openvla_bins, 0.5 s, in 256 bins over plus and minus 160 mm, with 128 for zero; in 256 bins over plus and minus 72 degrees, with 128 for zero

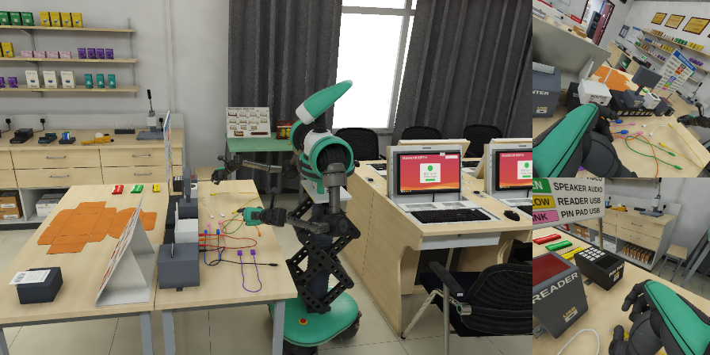R -321 38 2329, -48 87 7, -47 -32 82, 13, tips 17 27 107, 17 67 108, 6 43 74, -10 40 66, -21 39 60. L -61 147 1658, -3 6 100, 100 1 3, 72, tips 15 12 123, 15 -106 124, 6 -44 74, -10 -40 67, -21 -39 60. Base. Camera 934, 3 -94 -35

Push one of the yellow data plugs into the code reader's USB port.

127 166 147 128 128 128 34 128 128 128 128 128 128 128 128 128 128 128 128 128 128 128 128 128 128 128 128 128 191 128 128 128 128 128 128 128 128 128 128 128 128 128 128 128 128 128 128
